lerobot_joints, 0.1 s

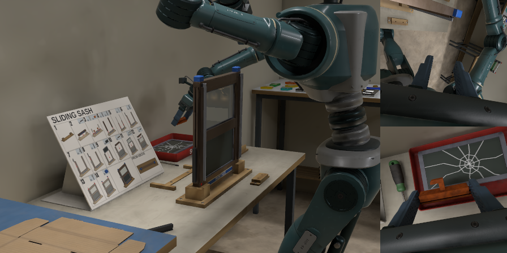R joints 84 39 -111 71 66 -40 48, 653 -281 147, 54 0 -84, 2 -100 2, 83. L joints 111 45 -76 130 120 -57 91, 286 -4 494, 2 -70 -71, 1 -71 70, 36. Torso joints 429. Base. Camera -308 1478 558, 45 -87 -21, -89 -46 0
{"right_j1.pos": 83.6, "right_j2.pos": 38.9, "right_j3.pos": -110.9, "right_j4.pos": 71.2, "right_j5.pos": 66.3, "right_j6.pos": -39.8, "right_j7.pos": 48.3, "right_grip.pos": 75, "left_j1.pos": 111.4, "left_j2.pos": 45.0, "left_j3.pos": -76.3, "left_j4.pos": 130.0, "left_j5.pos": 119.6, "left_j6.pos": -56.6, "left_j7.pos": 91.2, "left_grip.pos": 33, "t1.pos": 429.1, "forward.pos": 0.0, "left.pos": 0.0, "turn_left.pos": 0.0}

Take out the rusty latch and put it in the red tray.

{"right_j1.pos": 79.9, "right_j2.pos": 35.9, "right_j3.pos": -110.4, "right_j4.pos": 65.1, "right_j5.pos": 66.8, "right_j6.pos": -36.9, "right_j7.pos": 46.6, "right_grip.pos": 66, "left_j1.pos": 111.4, "left_j2.pos": 45.0, "left_j3.pos": -76.3, "left_j4.pos": 129.9, "left_j5.pos": 119.6, "left_j6.pos": -56.6, "left_j7.pos": 91.1, "left_grip.pos": 33, "t1.pos": 429.1, "forward.pos": 0.0, "left.pos": 0.0, "turn_left.pos": 0.0}
